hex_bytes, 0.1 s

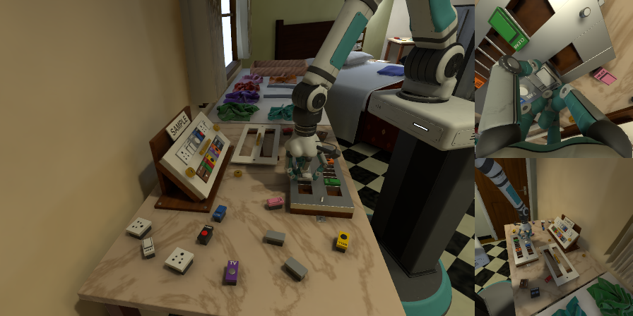R 175 447 637, -1 100 3, -98 -1 18, 35, tips 0 -45 147, -20 7 91, 9 13 147, -9 13 148, 14 4 117. Base. Camera 1294, -2 51 86, 100 5 0

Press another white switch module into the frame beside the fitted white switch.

8007FC81E800800800E05800800800800800800800800800800800800800800800800800800
